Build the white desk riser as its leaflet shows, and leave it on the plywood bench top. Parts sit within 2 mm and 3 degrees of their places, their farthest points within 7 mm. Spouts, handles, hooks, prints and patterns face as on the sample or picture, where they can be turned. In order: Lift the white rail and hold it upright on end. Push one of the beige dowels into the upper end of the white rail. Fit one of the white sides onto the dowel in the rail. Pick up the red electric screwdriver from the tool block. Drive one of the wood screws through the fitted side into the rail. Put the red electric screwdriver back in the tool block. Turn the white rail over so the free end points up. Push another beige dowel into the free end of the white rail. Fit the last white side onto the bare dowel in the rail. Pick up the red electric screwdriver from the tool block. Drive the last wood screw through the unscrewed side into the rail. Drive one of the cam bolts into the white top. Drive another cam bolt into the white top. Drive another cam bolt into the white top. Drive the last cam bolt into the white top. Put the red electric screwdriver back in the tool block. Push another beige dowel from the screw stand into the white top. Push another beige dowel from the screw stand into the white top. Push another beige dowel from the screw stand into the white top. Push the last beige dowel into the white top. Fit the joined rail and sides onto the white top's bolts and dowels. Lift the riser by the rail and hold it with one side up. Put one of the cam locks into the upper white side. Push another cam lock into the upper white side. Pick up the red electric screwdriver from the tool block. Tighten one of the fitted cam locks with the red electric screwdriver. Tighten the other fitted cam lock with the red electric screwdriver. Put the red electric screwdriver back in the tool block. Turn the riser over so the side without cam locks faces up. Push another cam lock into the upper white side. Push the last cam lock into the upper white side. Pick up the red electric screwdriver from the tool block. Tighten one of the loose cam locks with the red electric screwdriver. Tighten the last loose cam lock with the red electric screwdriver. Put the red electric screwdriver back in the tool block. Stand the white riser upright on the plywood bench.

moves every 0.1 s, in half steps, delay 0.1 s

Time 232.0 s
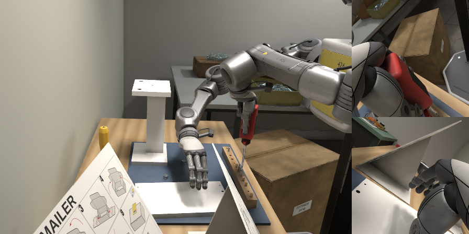C520 R527632464505588453511453413099t509494632i525609635m507608636r489609631e553580585 L565596489508600498461501408035t514476633i525424635m506424635r489453560e595541397

L499504501
hold
L500504500
L500504500
hold
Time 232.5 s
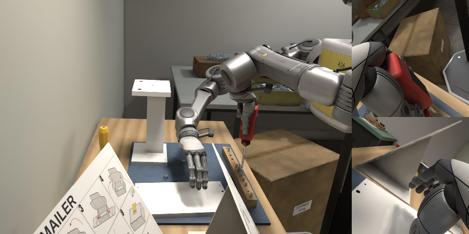C520 R527632464505588453511453413099t509494632i525609635m507608636r489609631e553580585 L565596489508600498461501408035t514476633i525424635m506424635r489453560e595541397

hold
hold
hold
hold
hold
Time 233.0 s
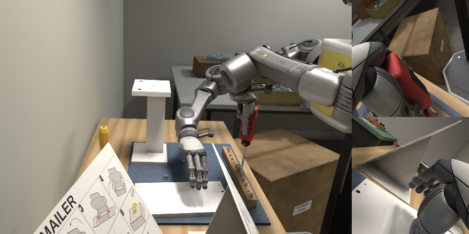C520 R527632464505588453511453413099t509494632i525609635m507608636r489609631e553580585 L565596489508600497461501408035t514476633i525424635m506424635r489453560e595541397

hold
hold
hold
hold
hold
hold
